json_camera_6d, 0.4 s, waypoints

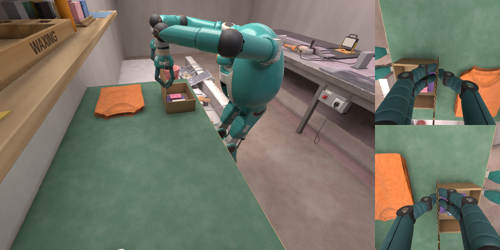R -182 -396 1110, -2 79 61, 97 -14 20, 0, tips 0 -7 145, 12 7 146, -12 7 146. L -111 -203 868, -1 79 61, -97 13 -19, 0, tips 0 7 145, 12 -7 146, -12 -8 146. Base. Camera 585, 1 -79 -62
{"right": {"position": [-0.182, -0.396, 1.110], "rotation": [-0.245, -0.596, 0.764, 0.969, -0.137, 0.204], "gripper": 0.000, "thumb": [0.000, -0.007, 0.145], "index": [0.012, 0.007, 0.146], "middle": [-0.012, 0.007, 0.146]}, "left": {"position": [-0.111, -0.203, 0.868], "rotation": [0.233, 0.600, -0.766, -0.972, 0.132, -0.192], "gripper": 0.000, "thumb": [0.000, 0.007, 0.145], "index": [0.012, -0.007, 0.146], "middle": [-0.012, -0.008, 0.146]}, "base": [0.000, 0.000, 0.000]}

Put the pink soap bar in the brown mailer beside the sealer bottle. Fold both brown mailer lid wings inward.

{"right": {"position": [-0.164, -0.396, 1.112], "rotation": [0.117, -0.606, 0.787, 0.993, 0.082, -0.084], "gripper": 0.000, "thumb": [0.000, 0.013, 0.133], "index": [0.012, -0.008, 0.139], "middle": [-0.012, -0.007, 0.139]}, "left": {"position": [-0.096, -0.208, 0.873], "rotation": [0.563, 0.513, -0.648, -0.826, 0.338, -0.450], "gripper": 0.000, "thumb": [0.000, -0.012, 0.134], "index": [0.012, 0.008, 0.138], "middle": [-0.012, 0.008, 0.138]}, "base": [0.000, 0.000, 0.000]}
